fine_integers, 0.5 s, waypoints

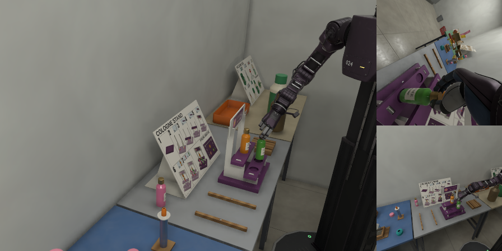R 363 -172 192, 30 -30 -90, 70 71 0, 17, tips 13 24 104, 20 52 105, 5 55 105, -9 36 47, -18 35 43. Base. Camera 1143 901 816, -33 -84 -42, -94 35 4
36280,-17246,19183,10308,25215,-2334,1683,1250,2388,10437,1976,5205,10521,517,5457,10486,-890,3565,4715,-1826,3488,4312,0,0,0

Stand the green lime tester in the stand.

36394,-17251,18791,10152,25124,-2211,213,1340,3121,10247,1883,4644,10355,511,5180,10390,-861,3545,4727,-1792,3486,4311,-11,7,0
